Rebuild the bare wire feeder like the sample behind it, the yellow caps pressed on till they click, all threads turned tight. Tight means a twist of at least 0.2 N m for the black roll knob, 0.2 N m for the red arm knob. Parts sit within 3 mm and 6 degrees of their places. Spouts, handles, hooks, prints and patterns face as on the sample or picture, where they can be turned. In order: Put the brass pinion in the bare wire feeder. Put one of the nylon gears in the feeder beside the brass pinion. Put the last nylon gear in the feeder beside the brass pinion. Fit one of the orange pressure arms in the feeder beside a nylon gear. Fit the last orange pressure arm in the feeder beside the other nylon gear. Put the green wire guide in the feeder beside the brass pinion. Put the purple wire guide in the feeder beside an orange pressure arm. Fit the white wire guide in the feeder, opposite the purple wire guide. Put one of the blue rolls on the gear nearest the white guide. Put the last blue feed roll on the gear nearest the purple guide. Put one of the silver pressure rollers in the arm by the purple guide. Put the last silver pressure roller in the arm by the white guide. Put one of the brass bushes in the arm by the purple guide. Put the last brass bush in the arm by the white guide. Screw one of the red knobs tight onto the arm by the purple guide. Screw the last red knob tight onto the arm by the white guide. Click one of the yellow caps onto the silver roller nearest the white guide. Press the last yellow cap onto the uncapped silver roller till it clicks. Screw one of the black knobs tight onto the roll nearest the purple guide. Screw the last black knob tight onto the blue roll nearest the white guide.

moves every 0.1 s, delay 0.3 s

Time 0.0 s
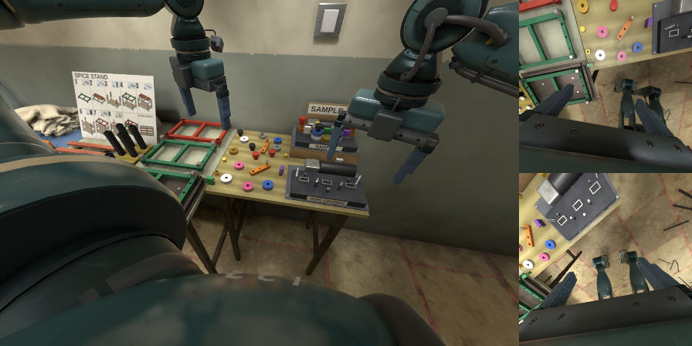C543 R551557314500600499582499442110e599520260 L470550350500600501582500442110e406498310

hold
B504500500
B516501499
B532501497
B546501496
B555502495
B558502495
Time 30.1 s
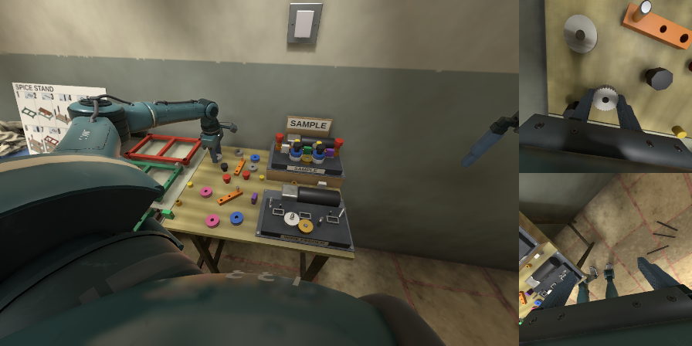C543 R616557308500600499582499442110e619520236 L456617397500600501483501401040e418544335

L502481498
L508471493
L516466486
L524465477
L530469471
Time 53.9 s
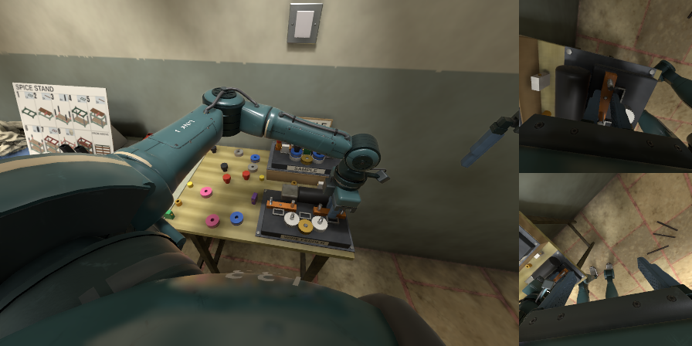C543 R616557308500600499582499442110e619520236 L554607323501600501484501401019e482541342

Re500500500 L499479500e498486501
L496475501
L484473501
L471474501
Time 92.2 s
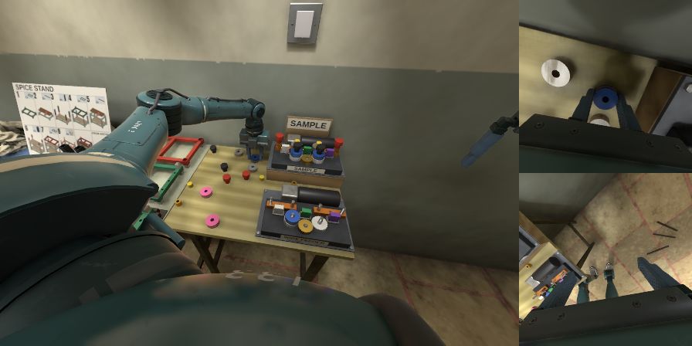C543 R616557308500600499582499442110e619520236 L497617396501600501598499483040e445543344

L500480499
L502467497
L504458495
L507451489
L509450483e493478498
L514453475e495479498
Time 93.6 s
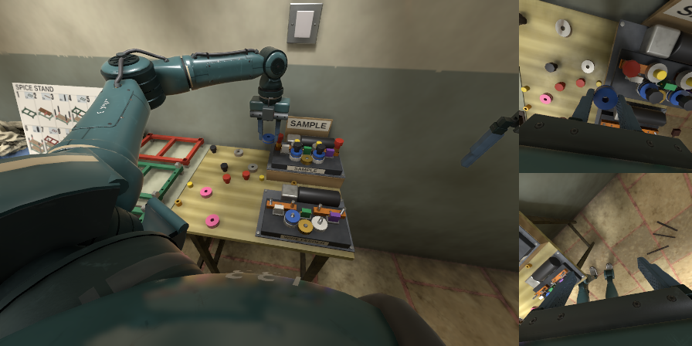C543 R616557308500600499582499442110e619520236 L510578372501600501598500483040e441526343

L527503452e521495502
L527507452499499500500e525497502
L527510452e529498501
L526514454
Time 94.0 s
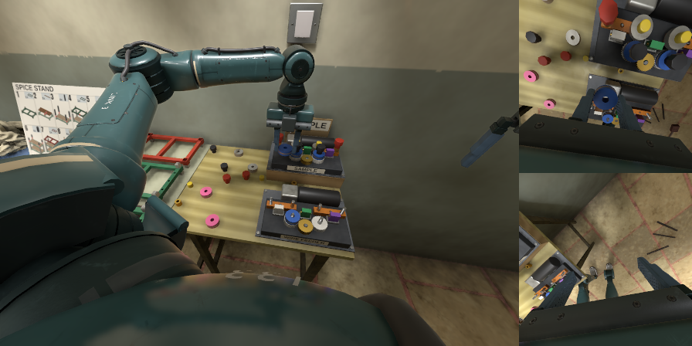C543 R616557308500600499582499442110e619520236 L522575352501600501598500483040e447524343

L525517455
L524521457
L522523461
L516524471
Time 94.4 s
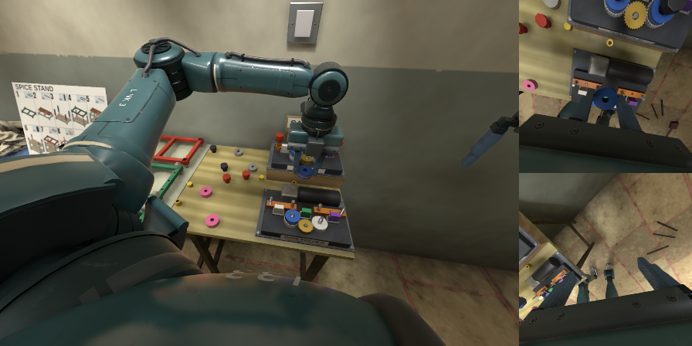C543 R616557308500600499582499442110e619520236 L533579332500600501599500483040e458522344

L511524480
L505520490e510506499
L502514497
L500509500
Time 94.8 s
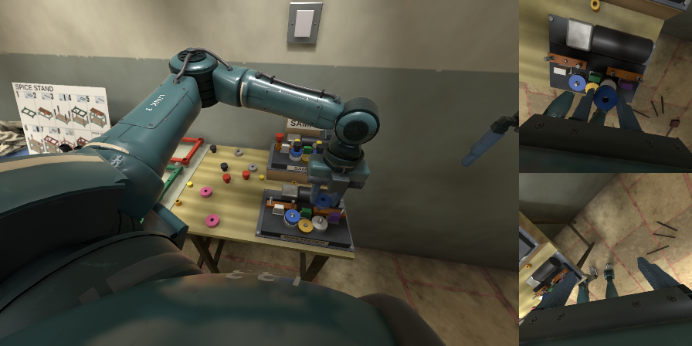C543 R616557308500600499582499442110e619520236 L542589316500600500599500484040e472526343

L500507500
hold
hold
hold
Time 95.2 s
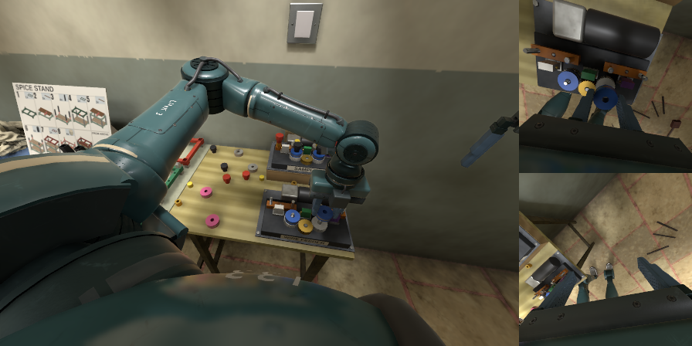C543 R616557308500600499582499442110e619520236 L543596314501600500599499483040e475529343

hold
L500503500
L500507501
L500510500
L500511500
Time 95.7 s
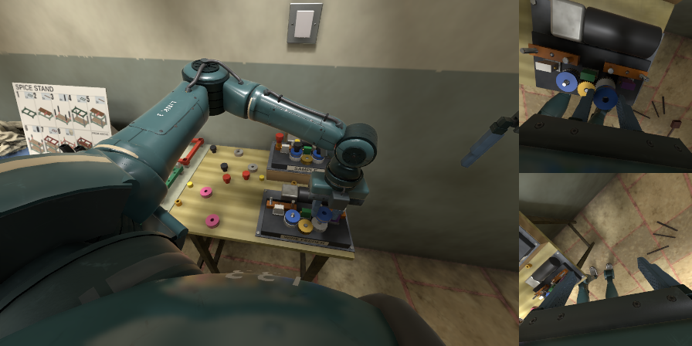C543 R616557308500600499582499442110e619520236 L543597314501600500599499483040e475529343

L500512500
L500513500
L500511500
L500507500501500500500
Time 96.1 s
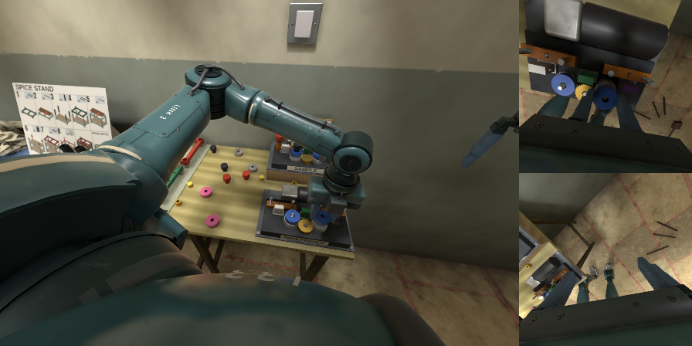C543 R616557308500600499582499442110e619520236 L543601314501600500599499483040e475531343

L500503500
hold
hold
L500501500499500500510
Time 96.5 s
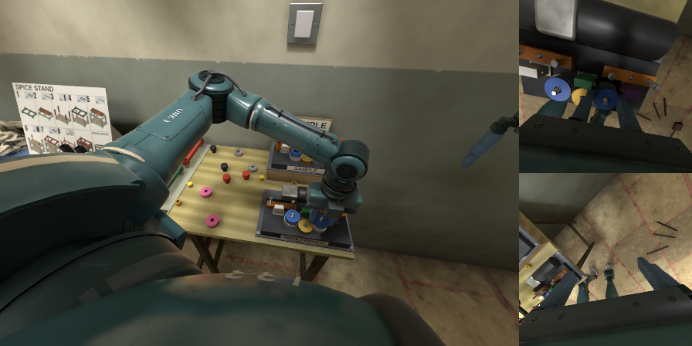C543 R616557308500600499582499442110e619520236 L543605314501600501599499484040e476534343

L500499500500500500506
L500490501500501500500
L498481503500503500500
L491476513500507500500
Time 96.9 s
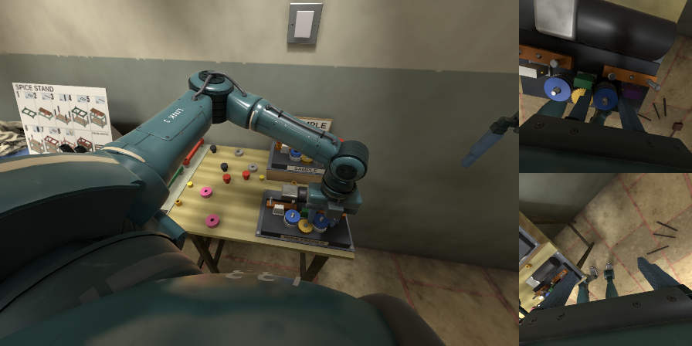C543 R616557308500600499582499442110e619520236 L543606314501600501599499484050e476534343

L483477523500512500500
L477481532500517500500e466490504
L475488535500519501503e465494503
L474492536500519501500e464499502
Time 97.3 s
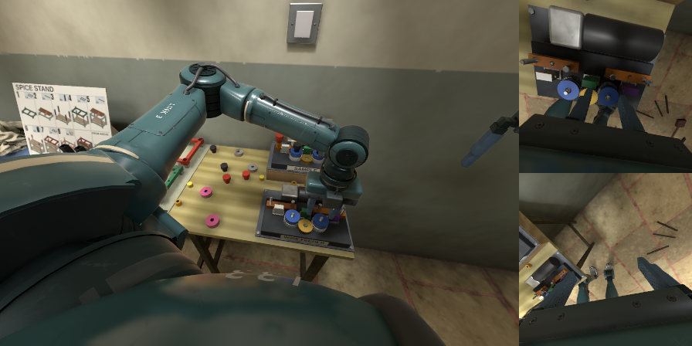C543 R616557308500600499582499442110e619520236 L541598317501600501597499476046e473531344

L475496535500519500503e468500500
L476497534500519500500
L476499533500520501500
L476501533500520501500
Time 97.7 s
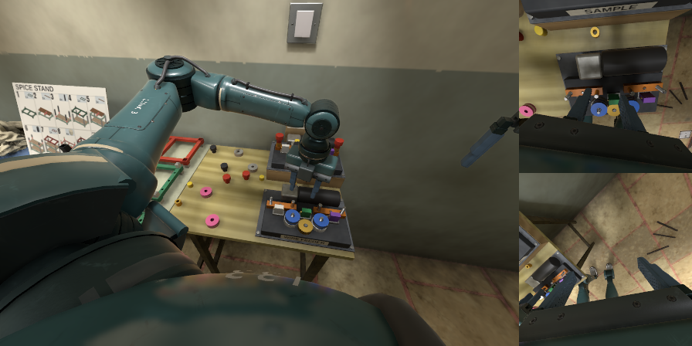C543 R616557308500600499582499442110e619520236 L530593332501600501587500451051e458528345

L477502533500519500504
L477502532500519500500
L477503532500520500500
L476505533501520500500
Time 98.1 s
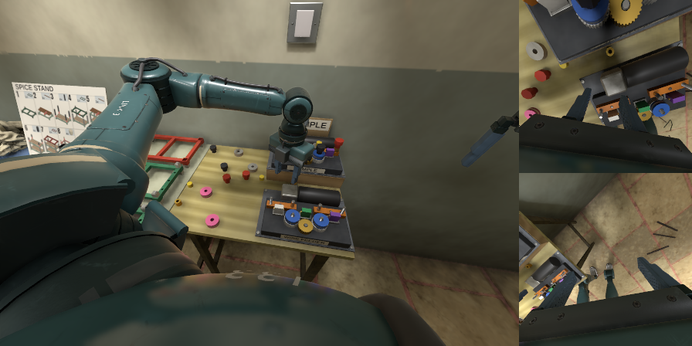C543 R616557308500600499582499442110e619520236 L520592346501600501570500429054e446529344

L476506533501519500500e484502496
L475508534500519500500e488503497
L475510534500520500500e489503497
L474515535500519500500
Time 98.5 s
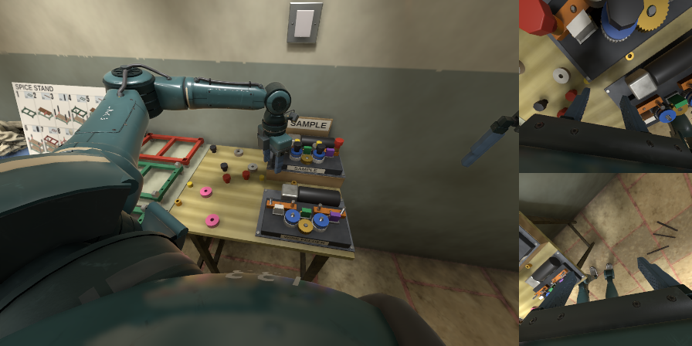C543 R616557308500600499582499442110e619520236 L510594360501600501548500412055e438532343

L476518534501518500500
L480522527501515501500
L486522518501510500500
L493520510500505500500
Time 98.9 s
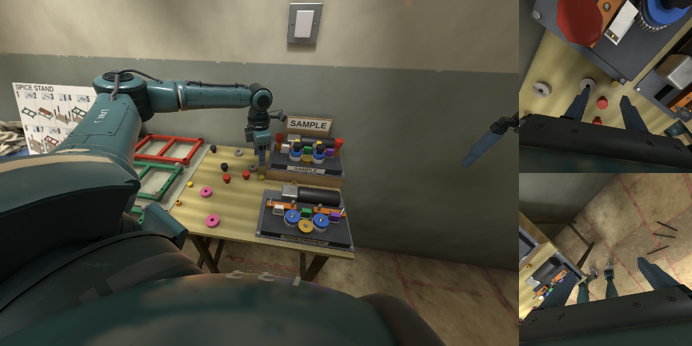C543 R616557308500600499582499442110e619520236 L500599374501600500522500402055e433534341

L497515504
L500510500
L500507500
hold
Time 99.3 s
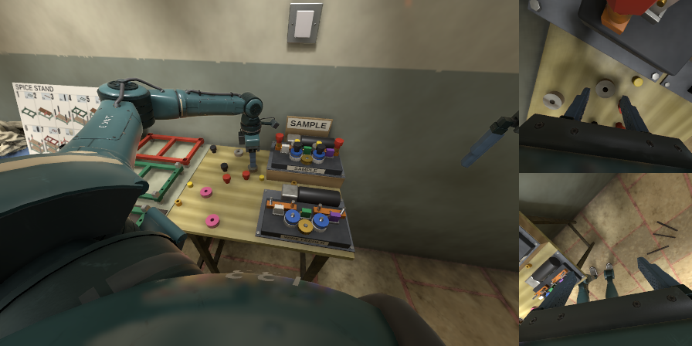C543 R616557308500600499582499442110e619520236 L495608381501600500510500400055e432537341

hold
hold
hold
hold
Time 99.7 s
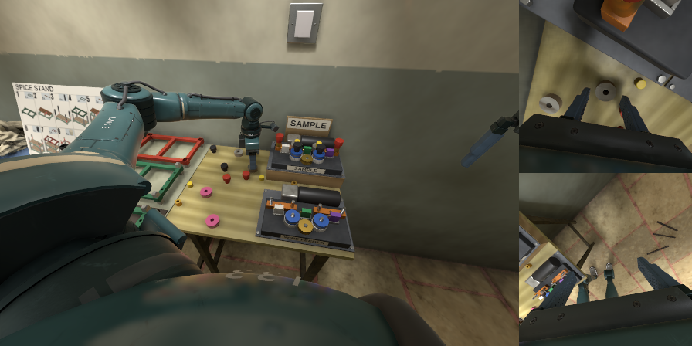C543 R616557308500600499582499442110e619520236 L495610381501600501510501400055e432539341

L500506500
L500512499
L500514499
L500512500
L500509500
L500507500
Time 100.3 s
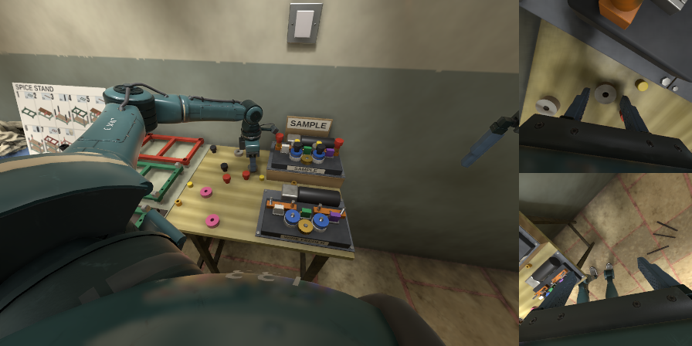C543 R616557308500600499582499442110e619520236 L495613381501600501510501400055e433540341

hold
hold
hold
L500500500501500500481
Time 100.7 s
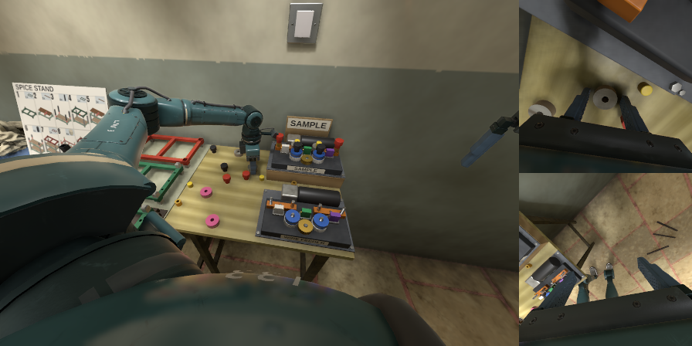C543 R616557308500600499582499442110e619520236 L495617381501600501510500400055e433541342

hold
hold
hold
hold
hold
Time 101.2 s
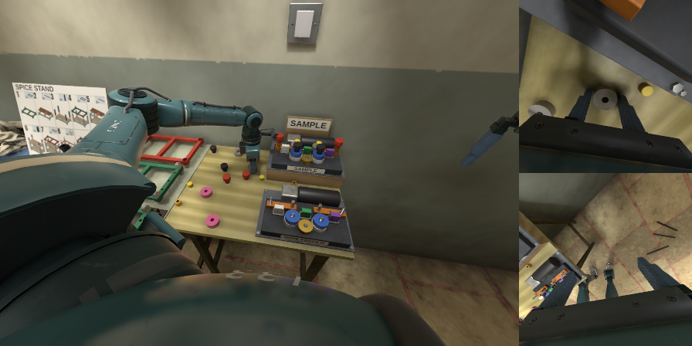C543 R616557308500600499582499442110e619520236 L495617381501600502510501400042e433541342

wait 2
L501490499500499500507
L502480498499496500500
Re500500500 L506469494500491500500e498486500
L510464489500486500500e500484500
L517462482500483500500e501486500
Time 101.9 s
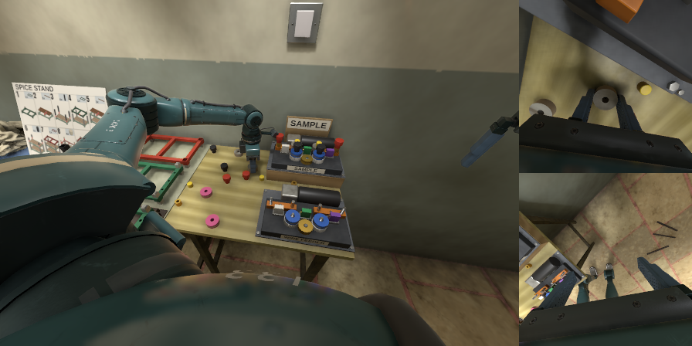C543 R616557308500600499582499442110e619520235 L495614381501600501511501401040e433541341

L521467477499482500500e505488501
L524472474500481500500e509488502
L524477472500481500500e512490503
L525481471500481500500e513491503
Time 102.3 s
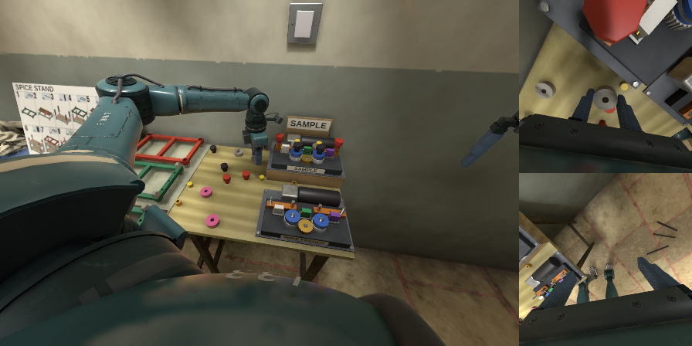C543 R616557308500600499582499442110e619520236 L500600375501600501531501405040e433536341

L525484472499481500500e515491503
L525487472499481500500
L526488471500480500500
L526490471500481500500
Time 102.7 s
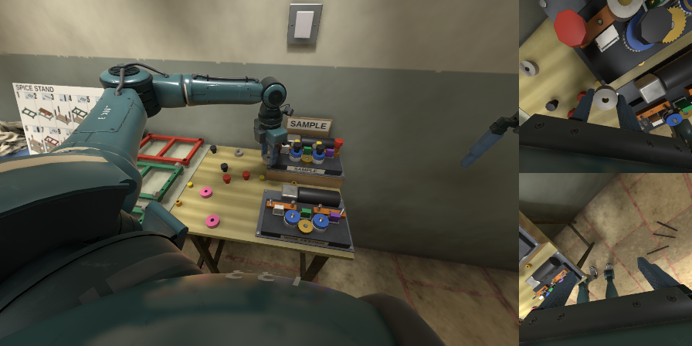C543 R616558308500600499582499442110e619520236 L510591363500600501556501417040e437531342

L526492470500481499500
L527494469500480499500
L528495468500480500500e527491501
L529498468500481500500e531491500
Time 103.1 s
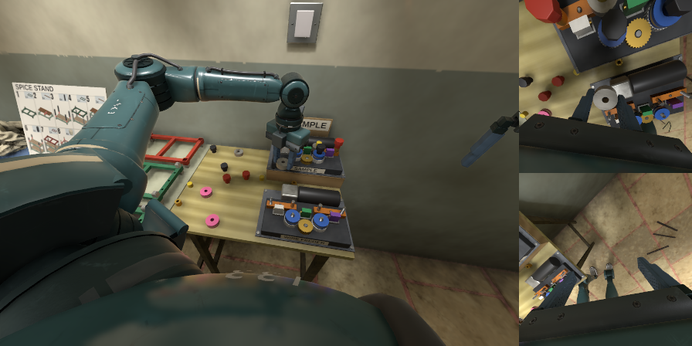C543 R616557308500600499582499442110e619520236 L521587351500600501576500435040e445528344

L530501467500481500500e532493499
L530506466499481500500
L529510467500482500500
L523516474500487499500
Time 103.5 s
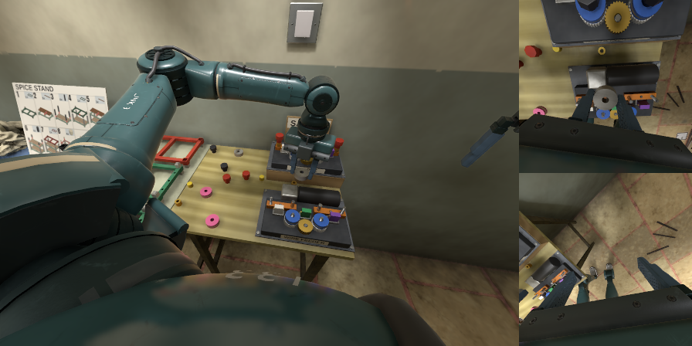C543 R616557308500600499582499442110e619520236 L533585338500600501591500459040e456525344

L516520483500491499500
L507519492
L502515497
L500509500
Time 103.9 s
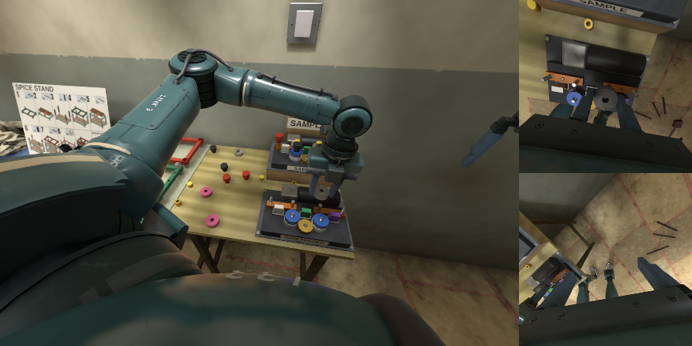C543 R616557308500600499582499442110e619520236 L544591325501600501598500481040e470525343

L500506500
hold
hold
hold
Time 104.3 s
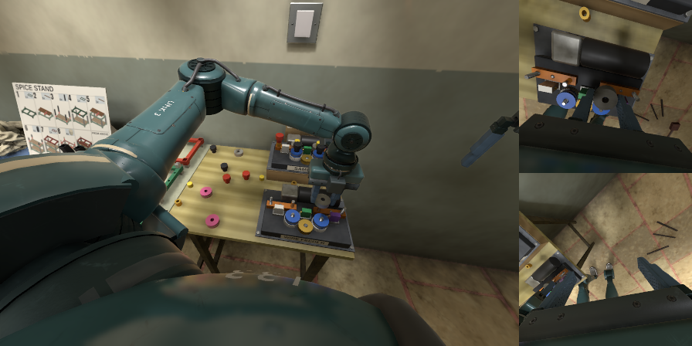C543 R616557308500600499582499442110e619520236 L545597324501600501599499483040e473529343

hold
L500503501
L500507501
L499510500
L500510500
L500511499
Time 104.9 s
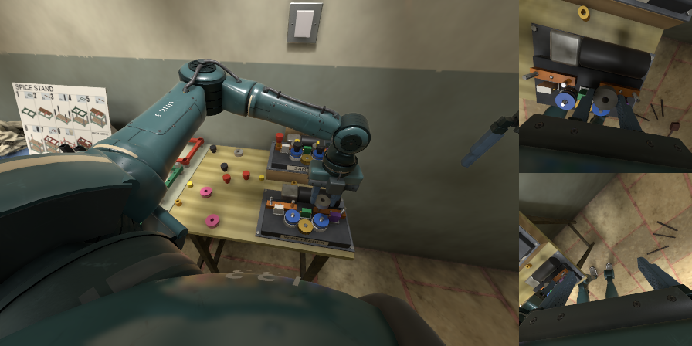C543 R616557308500600499582499442110e619520236 L545598324501600501599499483040e473530343

L500512500e502504500
L500511500e501502500
L500507500
L500503500
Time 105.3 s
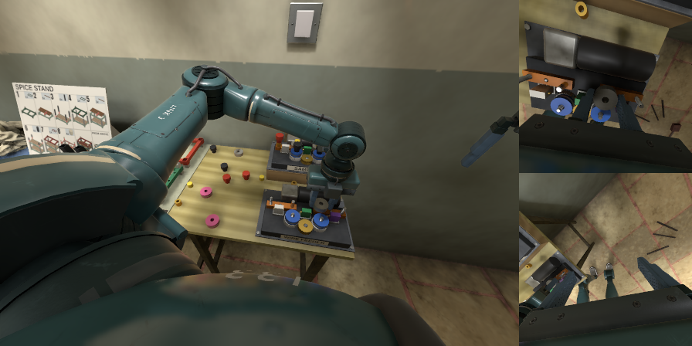C543 R616557308500600499582499442110e619520236 L545602324501600501599499483040e474532344

hold
hold
L500501500500500500510
L500499500500500500505
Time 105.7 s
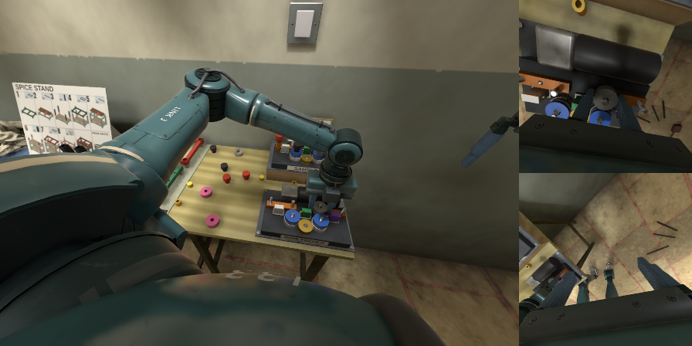C543 R616557308500600499582499442110e619520236 L545605324501600501599499483040e474533344

L500490501
L498481503
L490475512
L482475523
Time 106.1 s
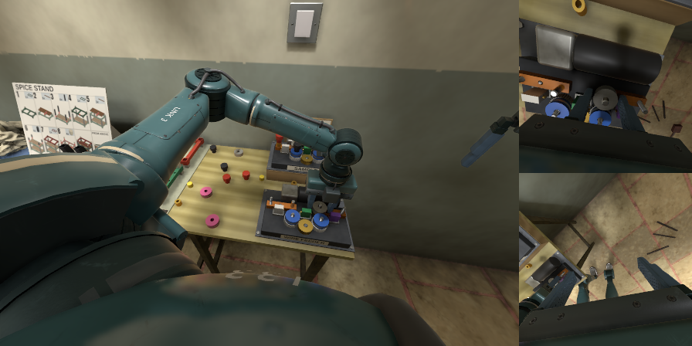C543 R616557308500600499582499442110e619520236 L545605324501600501599499483045e474533343

L473479534501499500500
L468485540501500500504e462492502
L465490543501500500500
L465493544501500500504
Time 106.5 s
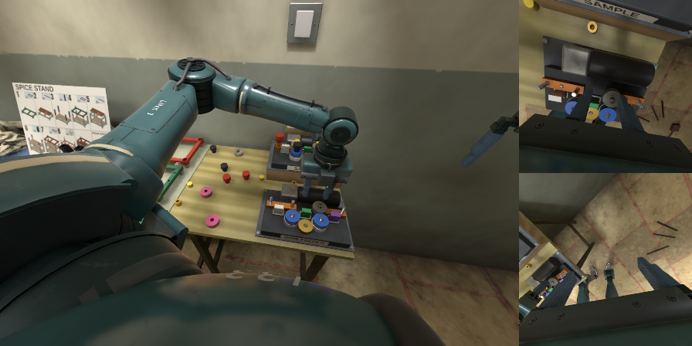C543 R616557308500600499582499442110e619520236 L540595331501600501599499483045e468529344

L464497545
L464498544501500500500
L463500544e470500495
L464501544502500500504e475501495
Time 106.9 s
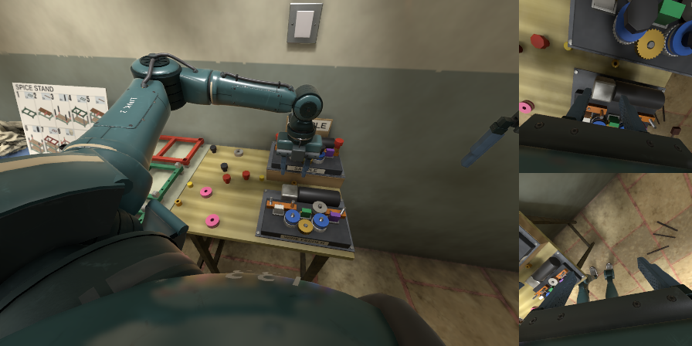C543 R616557308500600499582499442110e619520236 L525591349501600502599499483051e452528345

L465502544e478504495
L464504543e482507496
L464506544502500500500e485504496
L465508544
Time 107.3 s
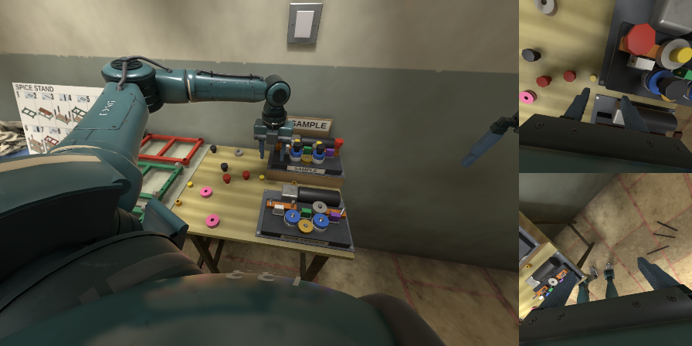C543 R616557308500600499582499442110e619520236 L510591368502600504599499483055e439529343

L465510543
L465512543501499500500
L467516540502500500500
L469520537
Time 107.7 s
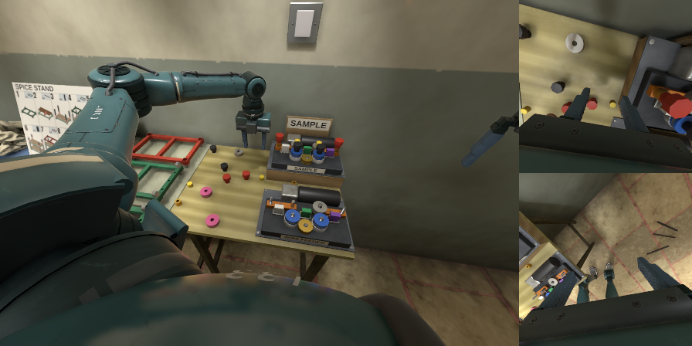C543 R616557308500600499582499442110e619520236 L495593386502600506599499483055e433531341

L477522528
L485523519
L492520510
L497515504e503503502
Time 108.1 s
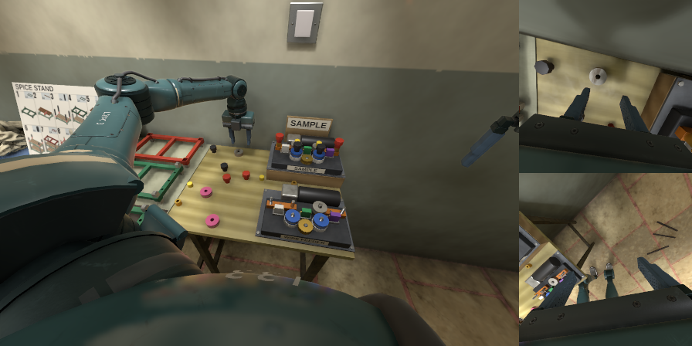C543 R616557308500600499582499442110e619520236 L482601402502600507599499483055e432535341

L500510501
L501506500
L501504499
hold
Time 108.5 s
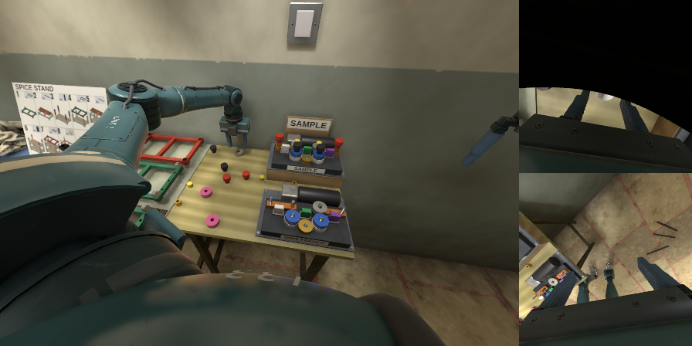C543 R616557308500600499582499442110e619520236 L478609406502600507599499483055e435539342

L500500500
hold
L500501500
L500506499
L500511499
L500513500
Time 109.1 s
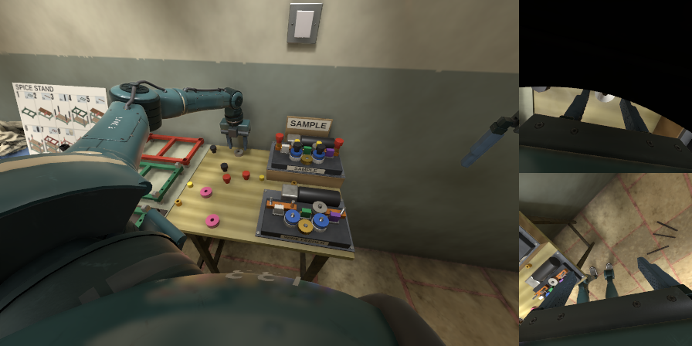C543 R616557308500600499582499442110e619520236 L479610406502600507599499483055e435539342

L500512501501500500500
L500509500
L499507500
hold
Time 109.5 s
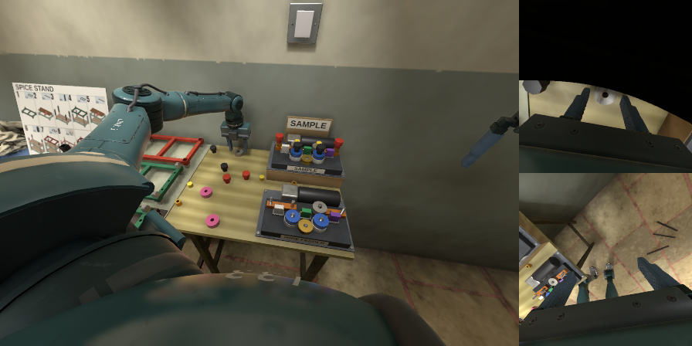C543 R616557308500600499582499442110e619520236 L479614406502600507599499483055e436541342

L500501500
hold
L500500500500500500481
hold
